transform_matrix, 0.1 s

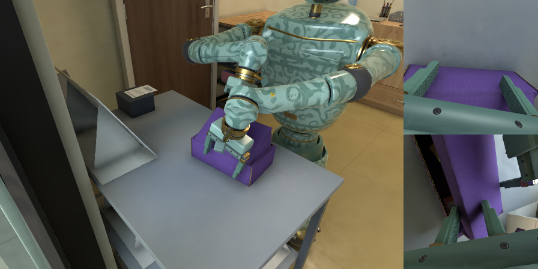R 559 -29 121, 46 1 -89, 89 2 46, 35. L 672 25 51, -1 -26 -96, 1 -96 26, 100. Base. Camera 1149 375 534, -62 -55 -55, -67 75 0
right matrix: -0.019 0.888 0.459 0.559 1.000 0.015 0.012 -0.029 0.004 0.459 -0.888 0.121; gripper: 0.035
left matrix: 1.000 0.010 -0.006 0.672 0.008 -0.965 -0.264 0.025 -0.009 0.264 -0.965 0.051; gripper: 0.100
base: 0.000 0.000 0.000

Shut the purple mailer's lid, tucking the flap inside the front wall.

right matrix: -0.019 0.868 0.495 0.556 1.000 0.015 0.012 -0.030 0.003 0.496 -0.869 0.116; gripper: 0.034
left matrix: 1.000 0.004 -0.010 0.671 0.002 -0.965 -0.263 0.025 -0.011 0.263 -0.965 0.051
base: 0.000 0.000 0.001
